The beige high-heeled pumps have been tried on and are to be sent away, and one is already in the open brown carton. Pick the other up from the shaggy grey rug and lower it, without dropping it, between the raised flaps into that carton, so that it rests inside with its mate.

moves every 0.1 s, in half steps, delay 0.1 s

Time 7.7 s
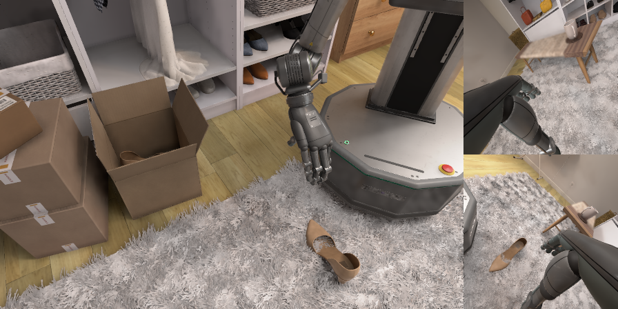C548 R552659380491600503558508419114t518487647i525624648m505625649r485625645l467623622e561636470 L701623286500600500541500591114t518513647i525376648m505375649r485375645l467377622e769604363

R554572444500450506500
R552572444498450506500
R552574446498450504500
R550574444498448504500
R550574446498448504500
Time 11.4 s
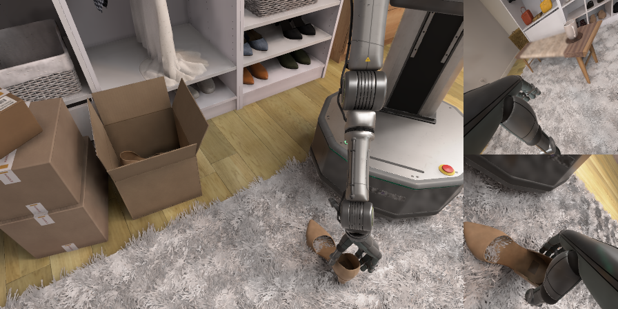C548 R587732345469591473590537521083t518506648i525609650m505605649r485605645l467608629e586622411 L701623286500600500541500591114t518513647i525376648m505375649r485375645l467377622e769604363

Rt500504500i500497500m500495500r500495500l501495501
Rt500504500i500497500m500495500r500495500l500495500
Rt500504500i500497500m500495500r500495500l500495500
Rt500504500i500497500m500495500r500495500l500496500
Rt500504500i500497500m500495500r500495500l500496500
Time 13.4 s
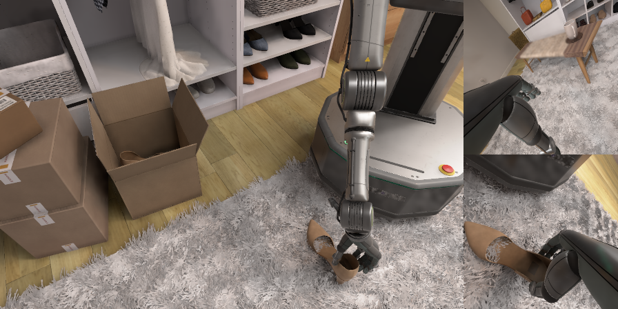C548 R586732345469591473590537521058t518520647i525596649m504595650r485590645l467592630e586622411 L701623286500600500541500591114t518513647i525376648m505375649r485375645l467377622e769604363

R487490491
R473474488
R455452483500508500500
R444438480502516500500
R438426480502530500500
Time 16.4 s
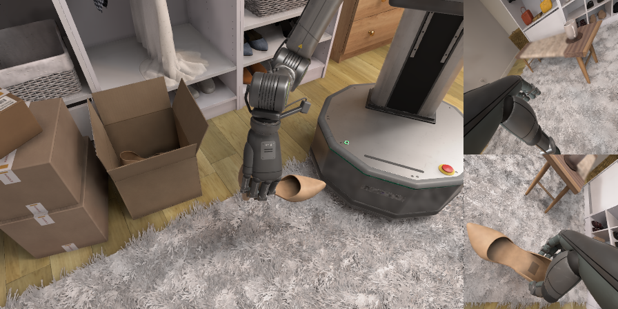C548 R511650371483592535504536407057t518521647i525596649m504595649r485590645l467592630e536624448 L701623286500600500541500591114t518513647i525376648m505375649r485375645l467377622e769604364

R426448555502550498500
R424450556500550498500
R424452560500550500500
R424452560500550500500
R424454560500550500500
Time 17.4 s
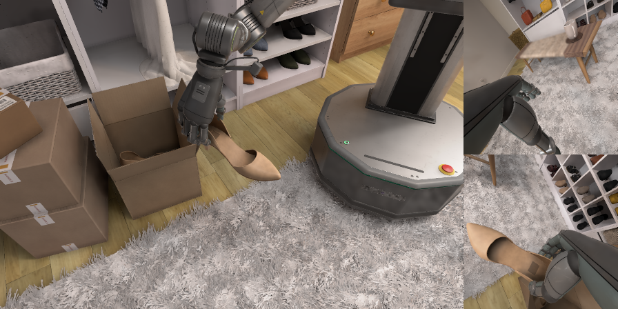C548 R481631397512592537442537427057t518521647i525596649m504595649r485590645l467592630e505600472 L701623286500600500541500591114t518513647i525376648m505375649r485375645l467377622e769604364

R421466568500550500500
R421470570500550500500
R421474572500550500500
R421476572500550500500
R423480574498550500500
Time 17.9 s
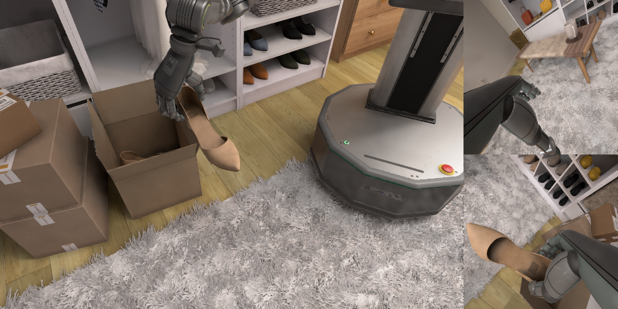C548 R467625410524592531422537449057t518521647i525596649m504595649r485590645l467592630e495585486 L701623286500600500541500591114t518513647i525376648m505375649r485375645l467377622e769604364

R421484574498550500500
R423490576498550500500
R421494576500550500500
R423502578500550500500
R423508578500550502500
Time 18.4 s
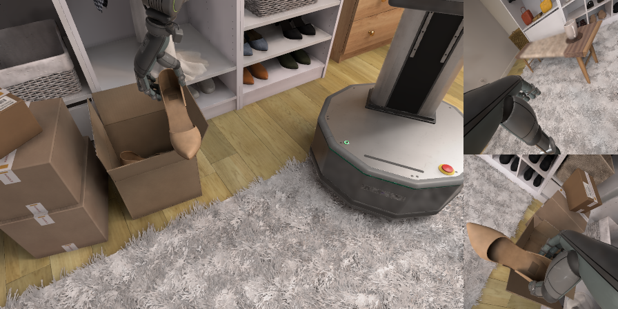C548 R450622426534592519409537482057t518521647i525596649m504595649r485590645l467592630e491570497 L701623286500600500541500591114t518513647i525376648m505375649r485375645l467377622e769604364

R427520577500552502500
R429528577500552502500
R433540575500550500500
R439550571500548502500
R448558562500546502500
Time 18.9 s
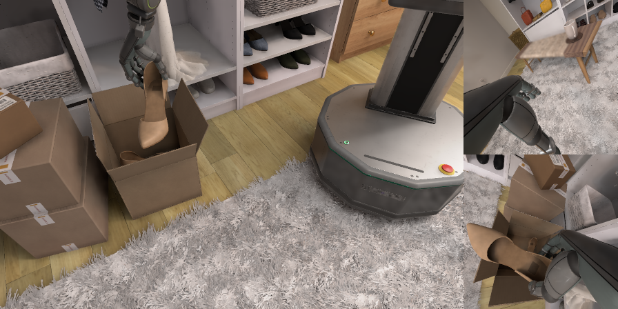C548 R436628442539592505409538515057t518521647i525596649m504595649r485590645l467592630e491566502 L701623286500600500541500591114t518513647i525376648m505375649r485375645l467377622e769604364

R460562551500542502500
R471556538498534502500t504539490m501484496
R480546528500526502500
R489530515500516502500
hold
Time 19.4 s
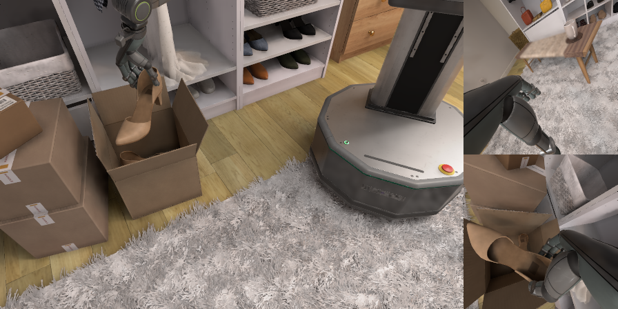C548 R430639450538592496415537536057t519521648i525596649m505595649r485590645l467592630e492570502 L701623286500600500541500591114t518513647i525376648m505375649r485375645l467377622e769604364

hold
hold
R502502498
hold
R502502498
R502502496
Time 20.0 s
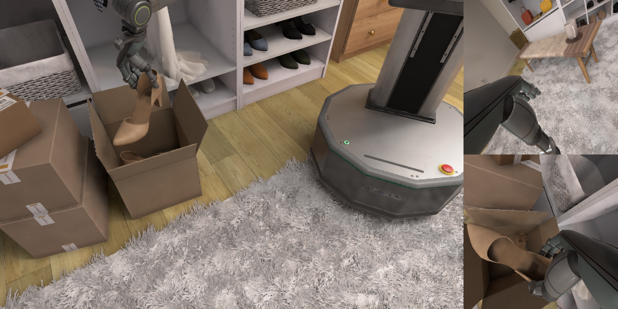C548 R430639450538592496415537537057t519520648i525596649m505595649r485590645l467592630e493571502 L701623286500600500541500591114t518513647i525376648m505375649r485375645l467377622e769604364

hold
R502502496
hold
hold
R496524498502506498500
R490548499506512496500
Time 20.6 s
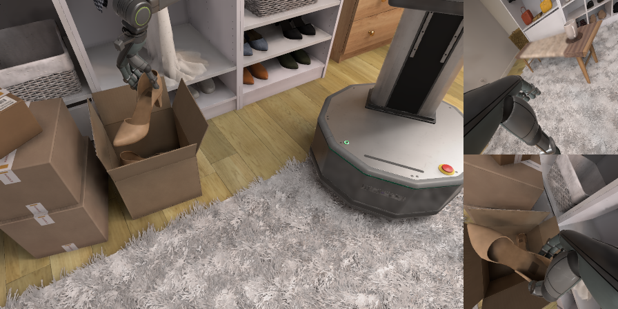C548 R429641449538592495415537539057t519520648i525596649m505595649r485590645l467592630e493571501 L701623286500600500541500591114t518513647i525376648m505375649r485375645l467377622e769604364

R486580497510518495500
R484600499512520493500
R488614499510514495500
R494622498508508497500
R500622498
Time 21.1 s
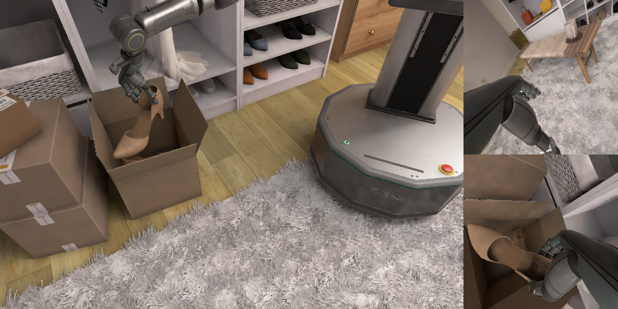C548 R427659449542591497422538549057t519520648i525596649m505595649r485590645l467592630e495584486 L701623286500600500541500591114t518513647i525376648m505375649r485375645l467377622e769604364

R502618500
R500606500
R500596500
R500584500
R502574498
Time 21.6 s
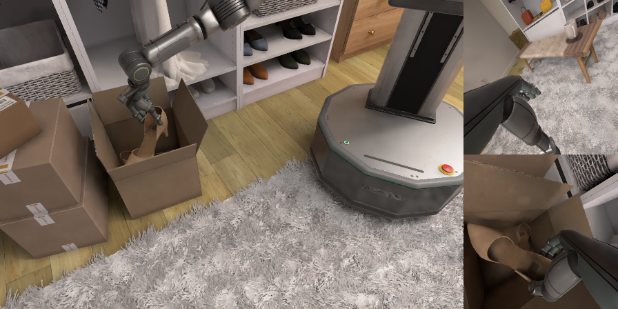C548 R427682449542591497422538549057t519520648i525596649m505595649r485590645l467592630e499592472 L701623286500600500541500591114t518513647i525376648m505375649r485375645l467377622e769604364

R502562500
R502552500
R502540500
R504528500
hold
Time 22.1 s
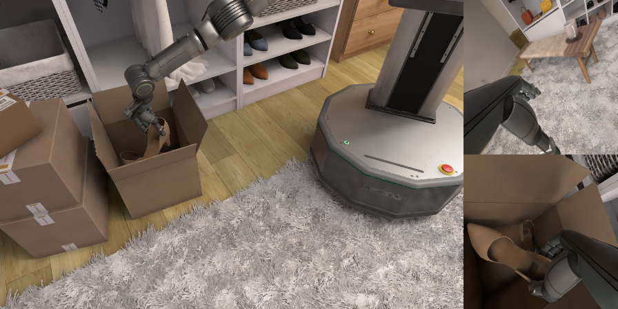C548 R427692449542591497422537549057t519520648i525596649m505595649r485590645l467592630e499591459 L701623286500600500541500591114t518513647i525376648m505375649r485375645l467377622e769604364

hold
R504500500t502539489
hold
hold
hold
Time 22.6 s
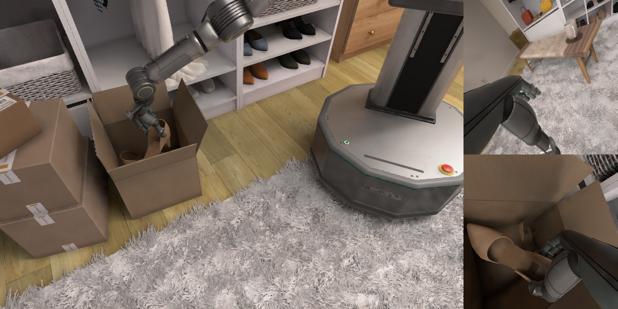C548 R427692449541591498421537549057t518520648i525596649m505595649r485590645l467592630e499591457 L701623286500600500541500591114t518513647i525376648m505375649r485375645l467377622e769604364

hold
R502496500
hold
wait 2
R504496500
hold
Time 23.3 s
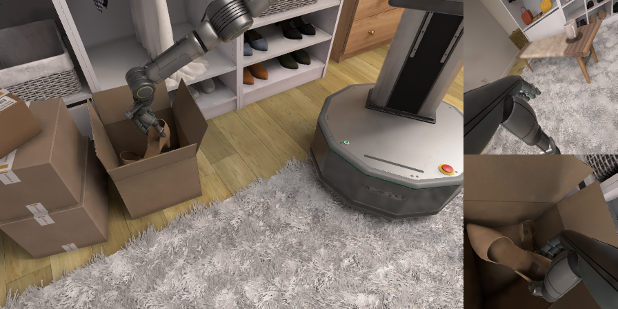C548 R426692449541591498421537550057t518520648i525596649m505595649r485590645l467592630e498591457 L701623286500600500541500591114t518513647i525376648m505375649r485375645l467377622e769604364

hold
R504500500e490488479 L500508498
R504510500e490494479 L500516498e501504492
R504522500e493510482 L500530498e503518492
R506540500500500500500e495530490 L502546496e501532492
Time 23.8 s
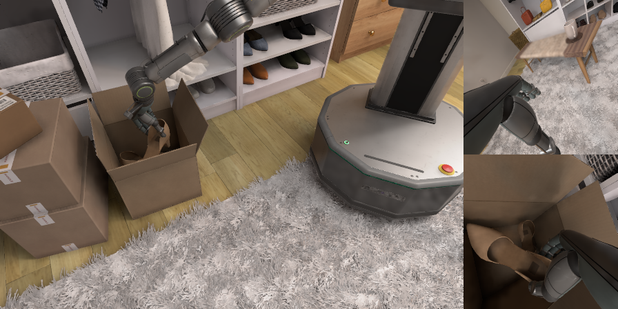C548 R426693449541591498421537549057t518520648i525596649m505595649r485590645l467592630e498591454 L701624286500600500541500591114t518513647i525376648m505375649r485375645l467377622e769605364

R504554500e495542492 L500558496e502544494
R504562500e498552494 L500568496e500554496
R504564500e498558502 L500570498e500556496
R502562500e501562508 L502570498e502554496
R502558500e499560508 L502564498e503552492
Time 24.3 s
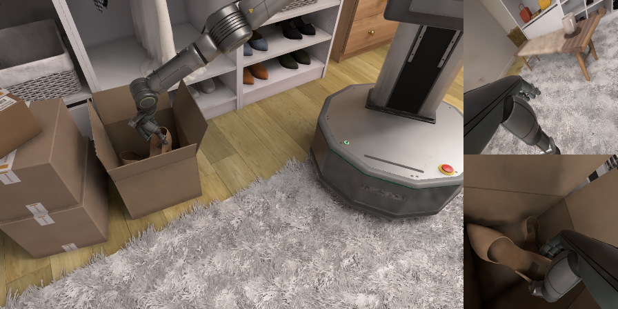C548 R427704450541591497421537549057t518520648i525596649m505595649r485590645l467592630e498601452 L701636286500600500541500591114t518513647i525376648m505375649r485375645l467377622e769617364

R502560500e499562508 L500566498e501552492
R502558500e499560508 L500564498e501552492
R502560500e499562508 L500566498e501552492
R502560500e499562508 L500566498e501552492
R502560500e499562508 L500564498e503552492
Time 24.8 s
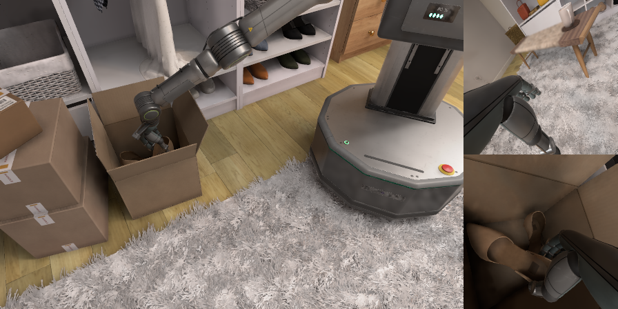C548 R427717449541591497421537549057t518520648i525596649m505595649r485590645l467592630e498613452 L701648286500600500541500591114t518513647i525376648m505375649r485375645l467377622e769630364

R502560500e499562508 L500564498e503550492
R502560500e499560508 L500564498e503550490
R502556500e499560508 L500562498e503548490
R502550500e497560514 L500554498e505544486
R500536500e497550518 L500542498e507532483
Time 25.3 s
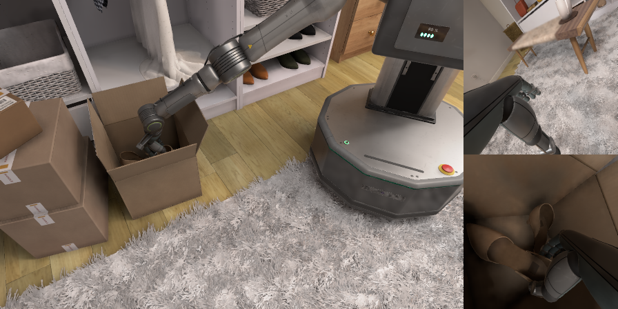C548 R427729450541591498421537549057t518520648i525596649m505595649r485590645l467592630e498626452 L701660286500600500541500591114t518513647i525376648m505375649r485375645l467377622e769642364

R502522500e499532514 L502526496
Rt505539489e499514510
L502508498
hold
hold
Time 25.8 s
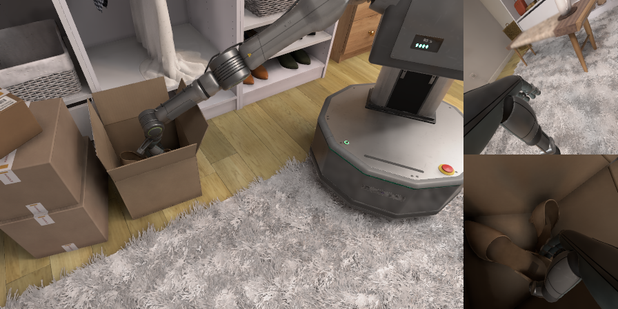C548 R426733450541591497421537549057t518520648i525596649m505595649r485590645l467592630e497630454 L701664286500600500541500591114t518513647i525376648m505375649r485375645l467377622e769645364

hold
R506500500t504534491i499477496m500487496e501508516
Rt501514498i500490499m500494499e504514526
Rt500499500i500501500m500500501
R504498500m500501500r500501500l500501500
R504496500i500501500r500502500l500502500
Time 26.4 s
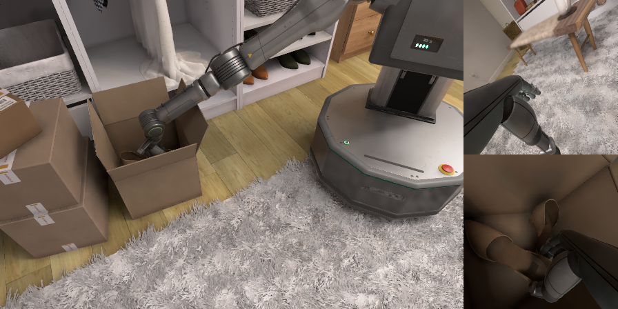C548 R426733449541591497421537549062t518517648i525598649m505596650r485590645l467592630e498632457 L701664286500600500541500591114t518513647i525376648m505375649r485375645l467377622e769645364

R502494500t500501500m500501499
R502480500t500500499i500501500m500502500r500503500l500503500
R502464500t500496500i500505500m500505500r500507500l500507500
R502442502t500490500i500509500m500509500r500510500l500509500
R502422502t500488500i500512499m500511499r500512500l500512499
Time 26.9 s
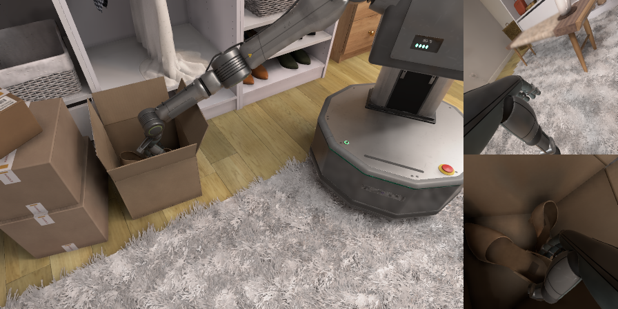C548 R426729449541591498421537550069t518515648i525602649m505601650r485596645l467598630e499634466 L701664286500600500541500591114t518513647i525376648m505375649r485375645l467377622e769645364

R504400502t500489500i500511500m500510500r500512500l500511498
R504382500t500491500i500509500m500509500r500512500l500510497
R502368498t500491500i500507500m500509500r500511500l500509496
R502362498t500490500i500509499m500510500r500511500l500509496
R502358498t500490500m500510500r500510500l500509496
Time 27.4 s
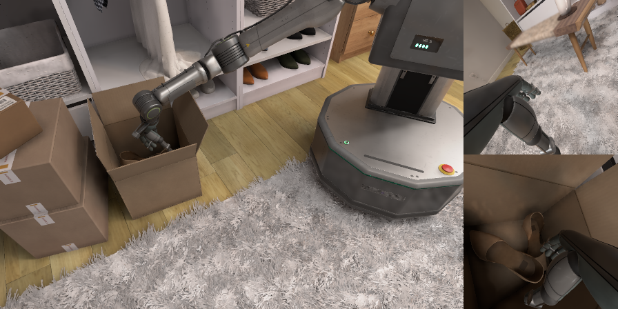C548 R426708450540592498421536550102t518498648i525618649m505617649r485614645l467615627e496628484 L701664286500600500541500591114t518513647i525376648m505375649r485375645l467377622e769645364

R502358500t500491499r500509500l500507497
R500356500
R500356498
R500358498
R500362498
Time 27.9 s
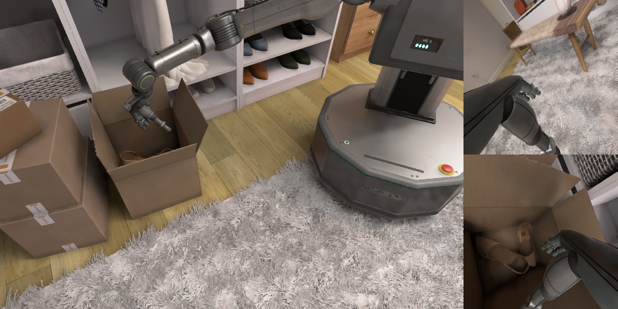C548 R427676450540591498421536549114t518487647i525624648m504625649r485625645l467623622e490612494 L701664286500600500541500591114t518513647i525376648m505375649r485375645l467377622e769645364

R498374498
R498388498
R498410498
R500430498
R500456498
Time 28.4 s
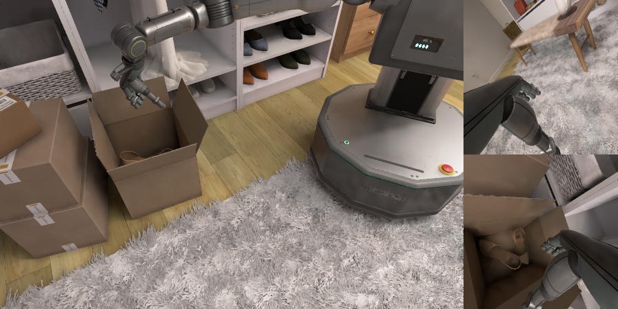C548 R427654450541591497421537550114t518487647i525624648m504625649r485625645l467623622e487597498 L701664286500600500541500591114t518513647i525376648m505375649r485375645l467377622e769645364

hold
hold
hold
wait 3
R500504496
hold
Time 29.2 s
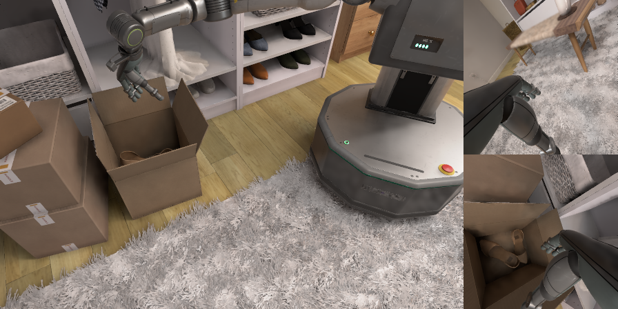C548 R427651450541591497421537549114t518487647i525624648m504625649r485625645l467623622e486596498 L701664286500600500541500591114t518513647i525376648m505375649r485375645l467377622e769645364

hold
hold
hold
hold
hold
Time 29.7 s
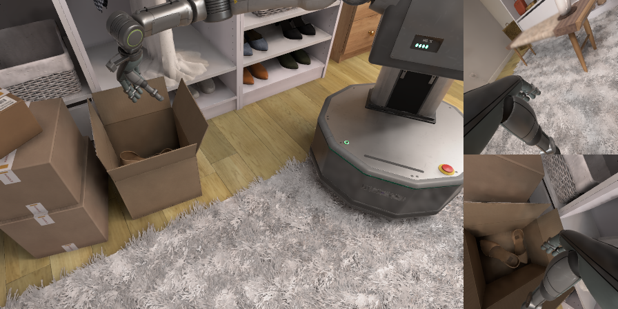C548 R426651449541591497421537549114t518487647i525624648m504625649r485625645l467623622e486596497 L701664286500600500541500591114t518513647i525376648m505375649r485375645l467377622e769645364

hold
hold
hold
hold
hold
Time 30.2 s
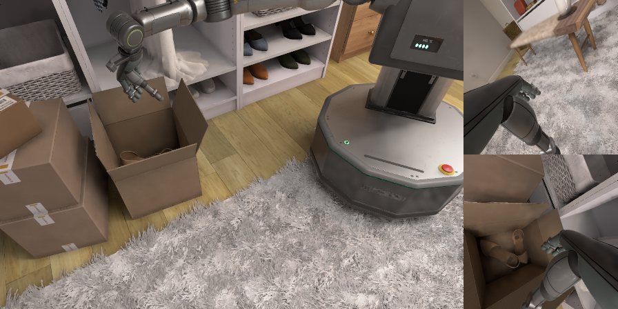C548 R426651449541591497421537549114t518487647i525624648m504625649r485625645l467623622e486596497 L701664286500600500541500591114t518513647i525376648m505375649r485375645l467377622e769645364

done
